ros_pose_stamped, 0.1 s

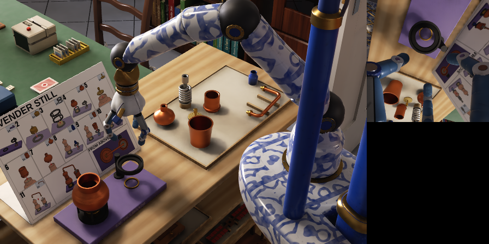R 379 386 177, -1 1 -100, 95 30 -1, 71, tips 0 -43 146, 38 22 146, -38 21 146. Base. Camera -781 841 1221, 68 -37 -63, -48 -88 0
pose: {position: {x: 0.3788, y: 0.3858, z: 0.1772}, orientation: {x: -0.591, y: -0.807, z: -0.002, w: 0.008}}
gripper: {position: 0.0709}
thumb: {thumb_x: 0.0000, thumb_y: -0.0435, thumb_z: 0.1462}
index: {index_x: 0.0376, index_y: 0.0222, index_z: 0.1462}
middle: {middle_x: -0.0376, middle_y: 0.0213, middle_z: 0.1463}
base: {forward: 0.0000, left: 0.0000, turn_left: 0.000}

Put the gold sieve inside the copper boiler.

pose: {position: {x: 0.4045, y: 0.3383, z: 0.1747}, orientation: {x: -0.588, y: -0.809, z: 0.002, w: 0.007}}
gripper: {position: 0.0717}
index: {index_x: 0.0377, index_y: 0.0218, index_z: 0.1462}
middle: {middle_x: -0.0377, middle_y: 0.0215, middle_z: 0.1463}
base: {forward: 0.0001, left: 0.0001, turn_left: 0.000}
